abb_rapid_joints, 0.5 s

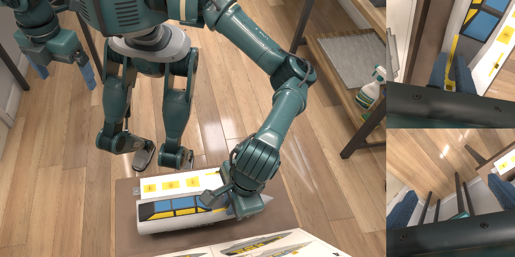R joints 106 14 -79 103 -72 100 -88, 352 11 282, 0 0 -100, 0 100 0, 110. L joints 42 62 -29 89 -105 100 -42, 466 421 101, 5 -13 -99, -84 -54 3, 15. Torso joints 348. Base. Camera 716 417 743, -55 -17 -82, -29 96 -1
T_ROB_R: MoveAbsJ [105.7,13.8,-79.2,102.6,-71.7,100.4,-88.0], vmax, fine, tool0;
T_ROB_R: g_MoveTo 110.0;
T_ROB_L: MoveAbsJ [41.7,61.6,-29.4,89.3,-105.2,100.0,-42.3], vmax, fine, tool0;
T_ROB_L: g_MoveTo 15.0;
Set_torso [348.0];
Set_base [0.0,0.0,0.0];

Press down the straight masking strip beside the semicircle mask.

T_ROB_L: MoveAbsJ [40.2,63.4,-28.8,87.7,-104.7,98.1,-45.3], vmax, fine, tool0;
